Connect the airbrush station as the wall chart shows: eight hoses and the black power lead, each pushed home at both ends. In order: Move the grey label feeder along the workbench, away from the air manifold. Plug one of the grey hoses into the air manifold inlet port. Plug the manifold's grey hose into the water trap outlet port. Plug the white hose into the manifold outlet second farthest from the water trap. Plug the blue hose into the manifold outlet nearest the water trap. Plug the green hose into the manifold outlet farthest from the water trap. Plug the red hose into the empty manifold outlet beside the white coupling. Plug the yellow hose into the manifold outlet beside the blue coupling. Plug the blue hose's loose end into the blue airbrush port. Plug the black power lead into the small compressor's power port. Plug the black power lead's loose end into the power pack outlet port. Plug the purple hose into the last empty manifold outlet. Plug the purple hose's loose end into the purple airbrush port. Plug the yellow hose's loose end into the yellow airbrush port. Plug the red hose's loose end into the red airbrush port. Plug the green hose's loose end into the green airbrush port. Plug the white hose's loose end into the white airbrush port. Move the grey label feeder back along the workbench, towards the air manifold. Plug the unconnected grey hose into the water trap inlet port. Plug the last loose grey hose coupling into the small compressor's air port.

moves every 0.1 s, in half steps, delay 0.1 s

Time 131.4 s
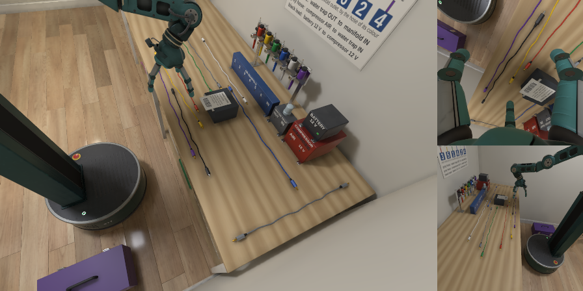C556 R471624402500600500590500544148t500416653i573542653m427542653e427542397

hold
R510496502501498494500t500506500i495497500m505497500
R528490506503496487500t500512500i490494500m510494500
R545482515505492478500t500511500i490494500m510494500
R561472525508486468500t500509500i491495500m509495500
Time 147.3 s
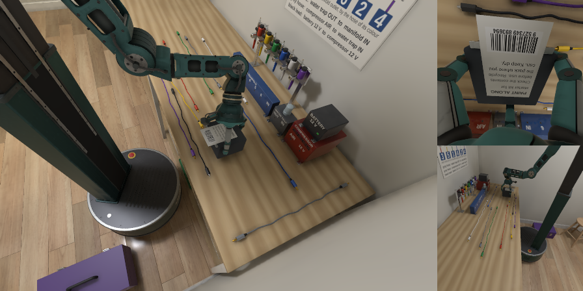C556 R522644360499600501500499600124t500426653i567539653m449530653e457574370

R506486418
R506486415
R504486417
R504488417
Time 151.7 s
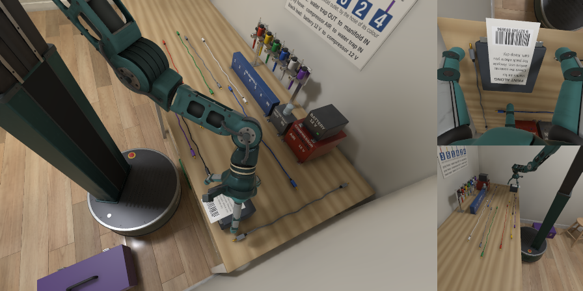C556 R526640302500600500500500600148t500409649i578545649m422545649e468565345

R500484500
hold
hold
Rt500501500
Rt500502501i499499501m501499501
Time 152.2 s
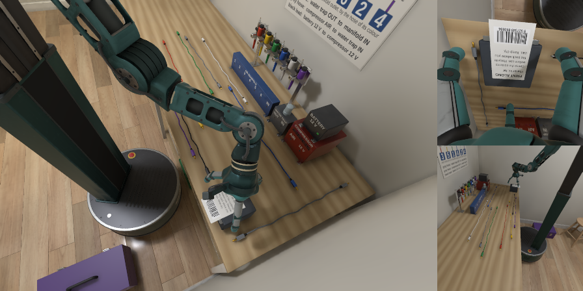C556 R526637302500600500500500600148t500410649i578545649m422545649e467566346

R500498500t500504502i497498502m503498502
Rt500505503i495497503m504497503
hold
hold
hold
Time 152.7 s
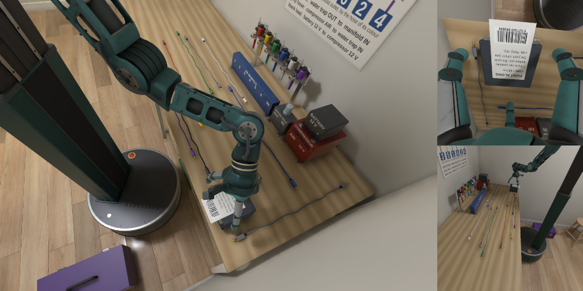C556 R526637302500600500500500600148t500415652i574543652m426543652e467566346

hold
hold
R506486508499506493500t500506499i495497500m506497500
R514476517499512486500t500511499i490494500m510494500
R519476533501520476500t500511500i490494500m511494500
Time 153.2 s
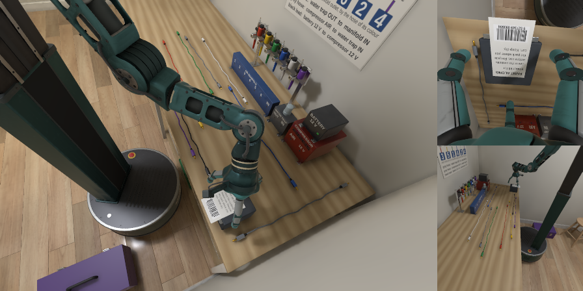C556 R527635303503600499503500600144t500419653i570540653m430540653e466567346

R525484547503526466500t500509500i490494500m510494500
R530490556506534457500t500507500i490494500m510494500
R530492558506538451500t500505500i490494500m510494500
R525490559508540447500t500505500i490494500m510494500
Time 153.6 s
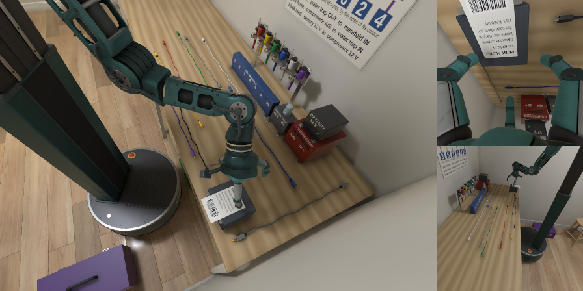C556 R534632313529596498523495597116t500432652i556532653m444533652e460572352

R521486558510542446500t500507500i490494500m510494500
R520480553514542447500t500508500i490494500m510494500
R519474549517542448500t500509500i490494500m510494500
R519470546518542446500t500509500i490494500m510494500
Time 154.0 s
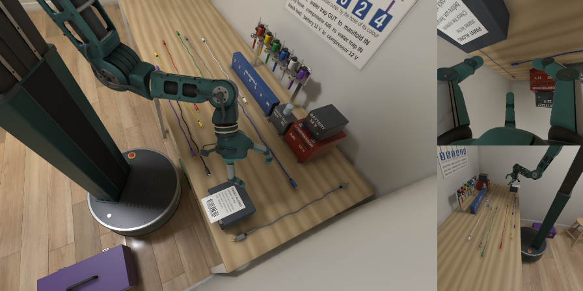C556 R539628325562578491545474585091t500440652i544526653m456526652e448577359

R518468545520542448500t500509500i490494500m510494500
R520464543522542448500t500508500i489494500m510494500
R520464543524542450500t500511500i489494500m510494500
R520468543526542450500t500512500i489494500m511494500
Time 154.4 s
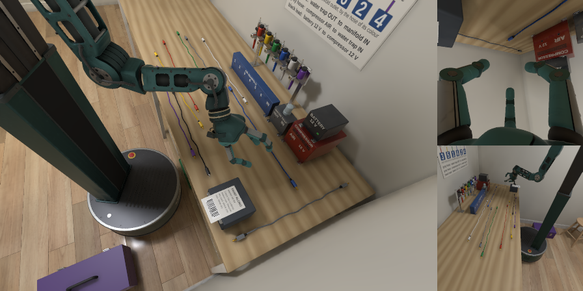C556 R544620334582553478553444564065t500451653i532518653m468519653e440580363

R520470543528542452500t500512500i490494500m511494500
R520474543530542455500t500512500i495497500m505497500
R519476546533542455500t500512500i496498500m504498500
R518480547534542457500t500512500m502499500
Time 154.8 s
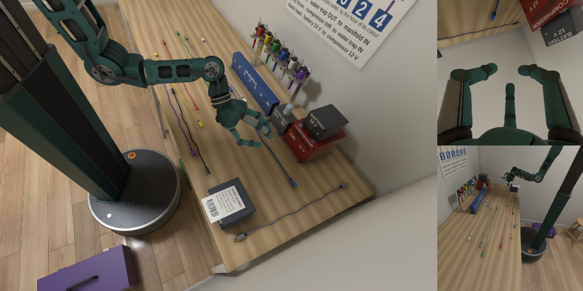C556 R548613343587530460544417534039t500467653i522513653m478513653e439580366

R517480546536542458500t500509497i486492494m514492494
R515480544538542458500t500502500i499500500m501499500
R514482543540540460500t500501501
R513484541541540462500
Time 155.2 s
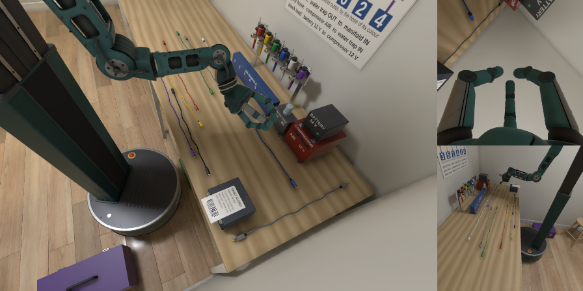C556 R551609352579518441521402499024t500476652i516509651m484509651e444579370

R512484540543542465500t500501500
R511486542545542466500
R511488545546542468500
R509490549546540471500
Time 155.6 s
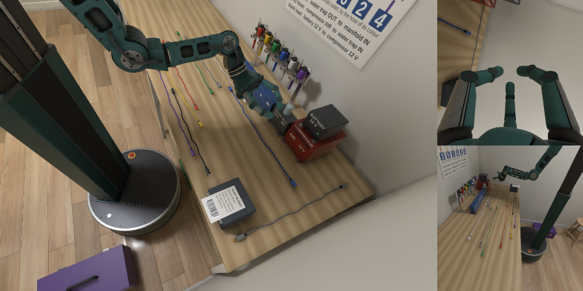C556 R553606360563520425491406467029t500477652i520511653m480511653e452576375

R509490552547540472500
R510492556550540472500
R511492558549540475500
R511490561548538479500
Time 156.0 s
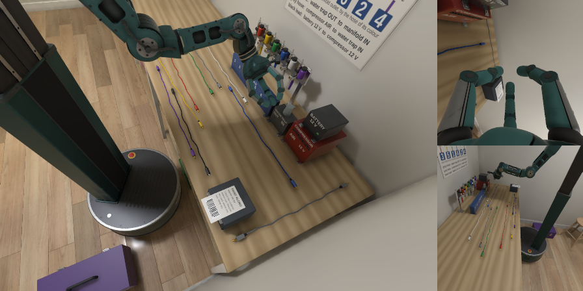C556 R554604372545537419460427445029t500477652i520511653m480511653e460571382

R510490559545534482500
R509492555539530484500
R507492546533526486500
R506492536526518491500
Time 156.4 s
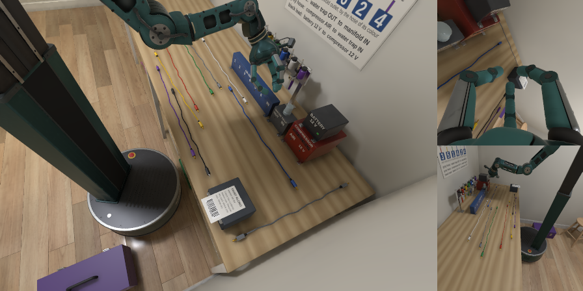C556 R556603384531556423438451439029t500477652i520512653m480511653e467565387

R506492529521514494500
R503496516
R502498506504502499500
hold
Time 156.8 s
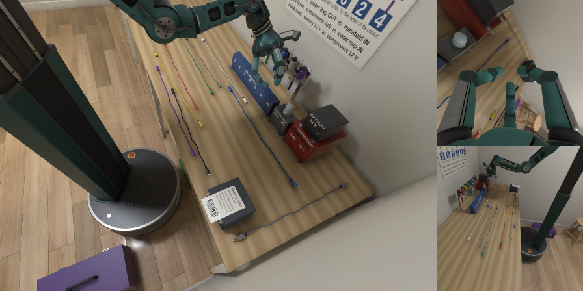C556 R557602389527564428431461439029t500477652i520512653m480511653e470562390

hold
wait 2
R500502500
R500510500e500512500
R500522500e500524500
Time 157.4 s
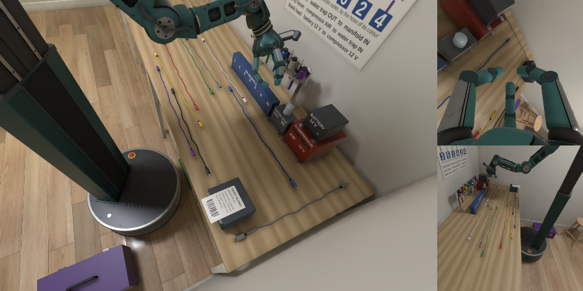C556 R557602389527564429431462439029t500477652i520512653m480511653e470562390

R500534500e500536500
R500542500e500542500
R500552500e500546500
R500554500e500546500
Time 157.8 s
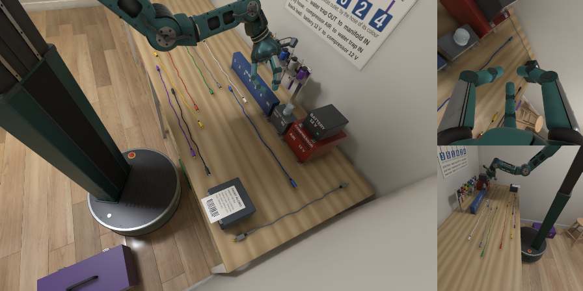C556 R557609389527564429431462439029t500477652i520512653m480511653e470569390

R500552500e500544500
R500546500e500542500
R499540498e500542500
R499540498e500542500
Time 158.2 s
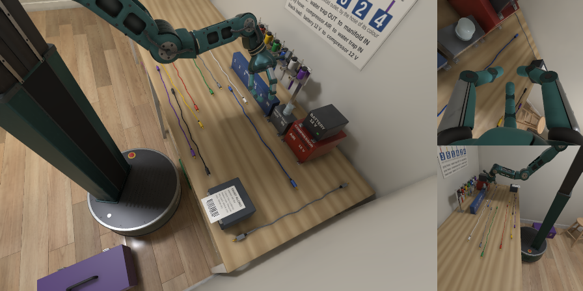C556 R557620389527564428431461439029t500477652i520512653m480511653e470578390

R500540500e500542500
R500542500e500542500
R500542500e500542500
R500540500e500542500
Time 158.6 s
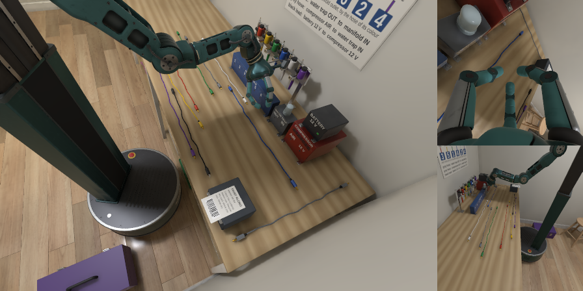C556 R557629389527564429431462439029t500477652i520512653m480511653e470587390

R500542500e500542500
R500542500e500542500
R500540500e500542500
R500540500e500542500
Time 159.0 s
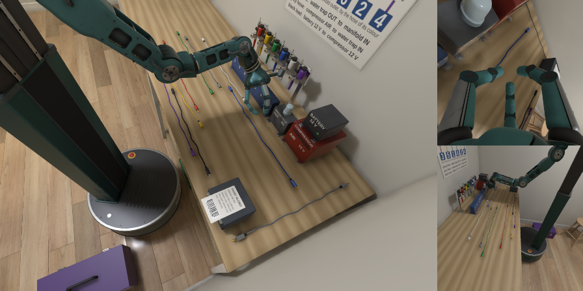C556 R557638389527564429431462439029t500477652i520512653m480511653e470596390

R500542500e500542500
R500540500e500542500
R500536500e500542500
R500528500e500540500
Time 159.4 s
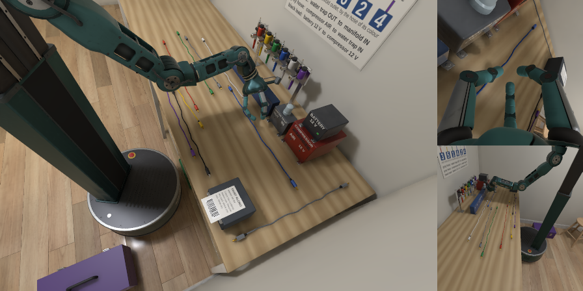C556 R557646389527564429431461439029t500477652i520512653m480511653e470605390

R500516500e500526500
hold
hold
hold
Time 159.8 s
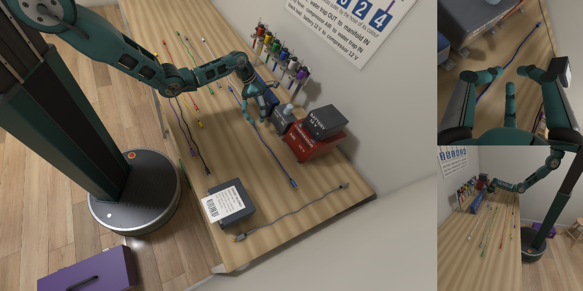C556 R557650389527564429431462439029t500477652i520512653m480511653e470611390

hold
hold
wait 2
R501514489
R504526476
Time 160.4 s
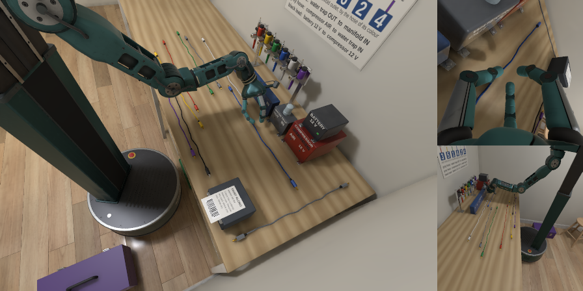C556 R557650389527564429431462439029t500477652i520512653m480511653e470610390

R505532468
R504528471
R504524473
R506520479
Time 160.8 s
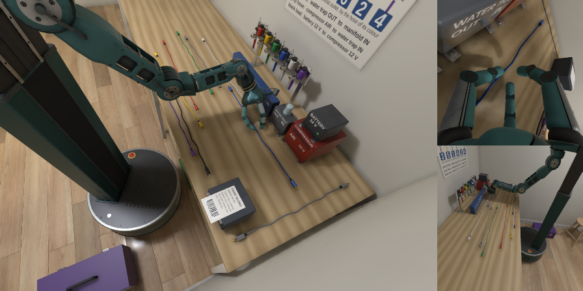C556 R558656383527564428431461439029t500477652i520512653m480511653e469612387

R506514485
R504510492t500502500i497498500m503498500
R502506496t500505500i495497500m505497500
R499508498
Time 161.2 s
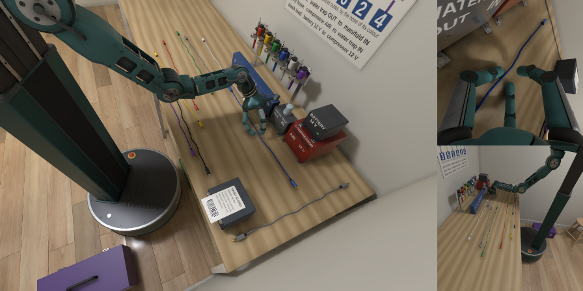C556 R559659380527564429431462439028t500478652i520511653m481511653e470612385

R499508498t500504501i495497500m505497500
R499508498t500504501i495497500m505497500
R499508498t500504501i495497500m505497500
R499508498t500504501i495497500m504497500
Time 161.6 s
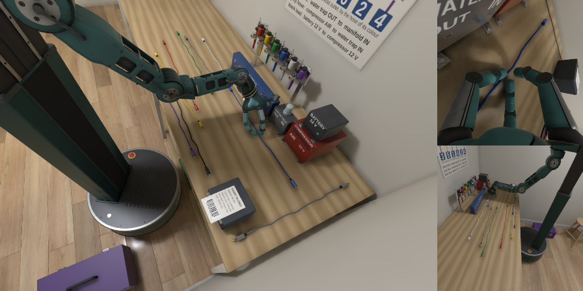C556 R559659380528564429431462439014t500485652i514508653m487508653e470612385

Rt500503499i494497497m505497497
Rt500509495i486492492m513492492
Rt500514492i480489487m520489487
Rt500514492i481489487m519489487
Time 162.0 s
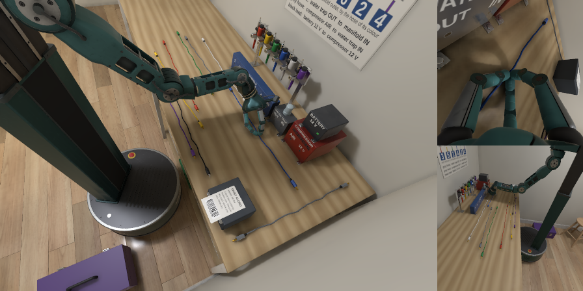C556 R559660380528564429431462439000t500491651i507504651m493504650e470612385

Rt500508496i487493492m512493493
Rt500503499i493496496m506496497
hold
hold
